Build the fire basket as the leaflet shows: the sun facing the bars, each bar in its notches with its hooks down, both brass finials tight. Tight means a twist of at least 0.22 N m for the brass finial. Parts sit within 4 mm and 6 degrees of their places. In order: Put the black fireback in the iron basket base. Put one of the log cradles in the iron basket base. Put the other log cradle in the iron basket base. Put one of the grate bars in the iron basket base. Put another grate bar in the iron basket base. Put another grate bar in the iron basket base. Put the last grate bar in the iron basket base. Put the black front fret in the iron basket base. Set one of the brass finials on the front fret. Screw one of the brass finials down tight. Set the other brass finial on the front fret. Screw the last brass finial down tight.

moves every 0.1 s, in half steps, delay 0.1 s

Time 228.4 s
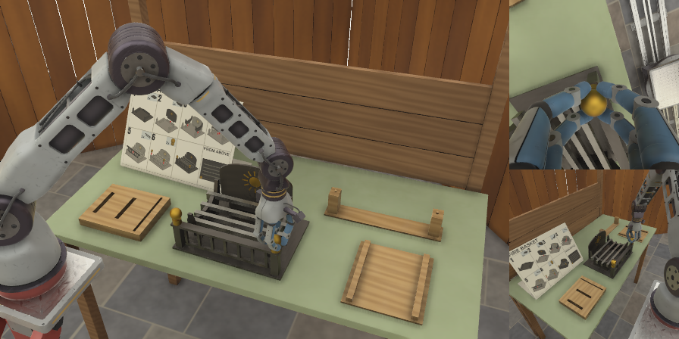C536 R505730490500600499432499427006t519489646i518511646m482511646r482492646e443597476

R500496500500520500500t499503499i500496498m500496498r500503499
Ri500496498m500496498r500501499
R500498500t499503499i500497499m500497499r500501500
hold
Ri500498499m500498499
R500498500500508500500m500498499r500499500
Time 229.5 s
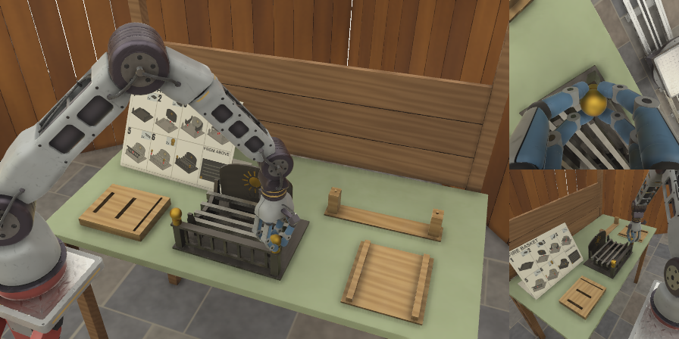C536 R505729490499600499418499443010t519486647i518512647m482511646r482492646e443597476

Ri500494498m500496499
R500498500500506500500m500497499
R500498498500516500500t499505498i500495498r500500499
R500498498500522500500t499504499i500496499m500499500r500499500
R500496498500524500500
R500496500500520500500i500498499r500498501
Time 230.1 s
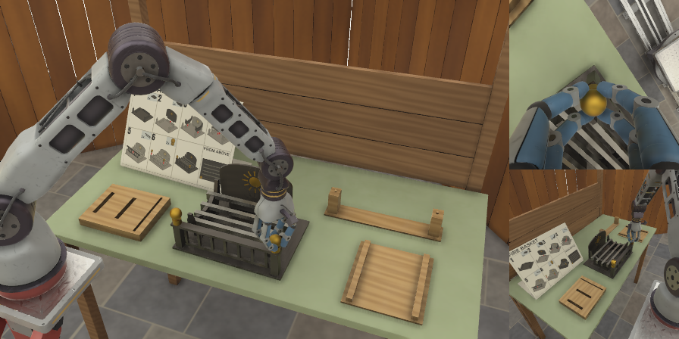C536 R505730490499600499413499450009t519486647i518511647m482511646r482493646e443597476

Rm500499500
hold
hold
Rt500502499i500500499m500501500r500495501
Rt500494499i500509500m500509500r500486501
Rt500485499i500518500m500519500r500477501
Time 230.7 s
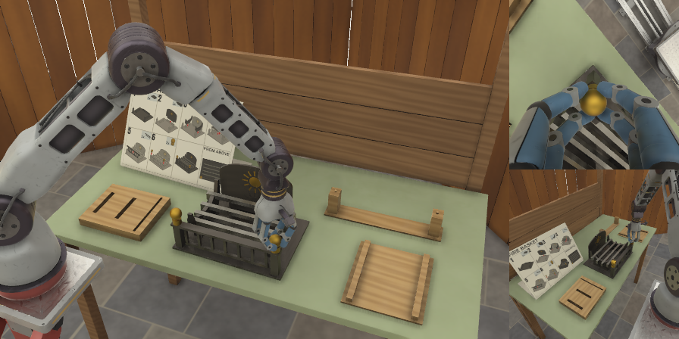C536 R505729490499600499410499457011t519485648i518513647m482511647r482494646e443597476

Rt500483499i500519500m500521500r500475501
Rr500482500
R500498500500502500500r500491500
R500480500
R498456500
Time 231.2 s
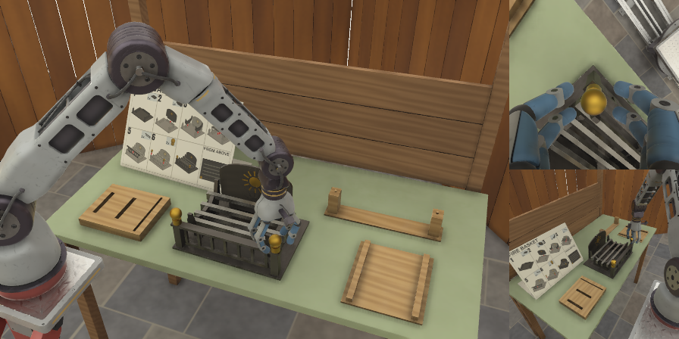C536 R505729490500600499409499458049t519468647i518532647m482532647r482468647e443597476

R490424498
R481404494
R469396492
R463406491
R469430494
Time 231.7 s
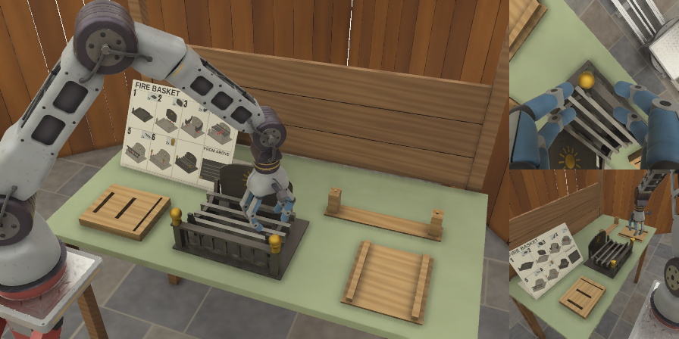C536 R500706489500600499409500458050t519467647i518533647m482533647r482467647e431585473

R480454496
R492478499
hold
hold
hold
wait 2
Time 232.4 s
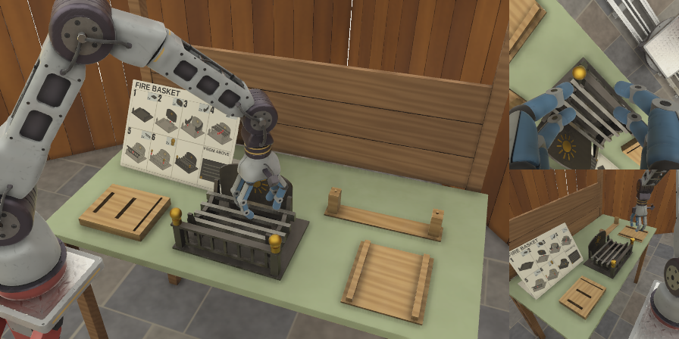C536 R496698488500600499409499458050t519467647i518533647m482533647r482467647e423579471

R500502500
hold
hold
hold
hold
hold
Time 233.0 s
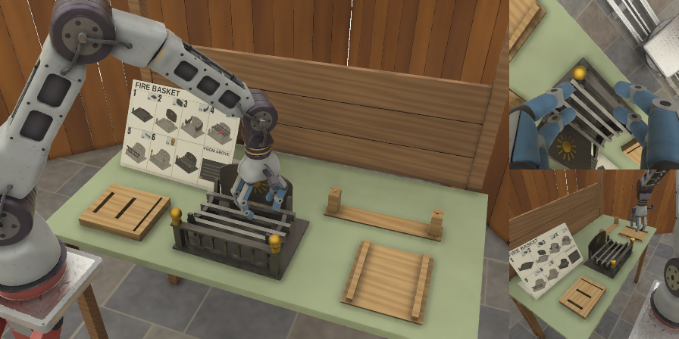C536 R496698488500600499409499458050t519467647i518533647m482533647r482467647e423579471

hold
hold
hold
hold
hold
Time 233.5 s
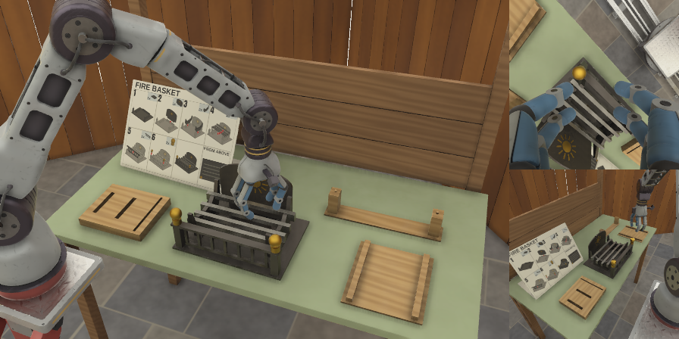C536 R496698488500600499409499458050t519467647i518533647m482533647r482467647e423579471

done
